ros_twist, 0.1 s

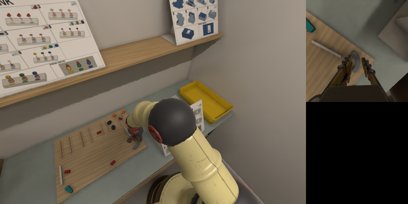R 347 385 65, 0 0 -100, -14 -99 0, 32. Base. Camera 51 211 904, 63 12 -77, 19 -98 0

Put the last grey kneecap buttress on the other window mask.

twist: {linear: {x: -0.031, y: 0.010, z: -0.020}, angular: {x: 0.04, y: 0.01, z: 0.00}}
gripper: {position: 0.032}
cmd_vel: {linear: {x: 0.000, y: 0.000}, angular: {z: 0.00}}
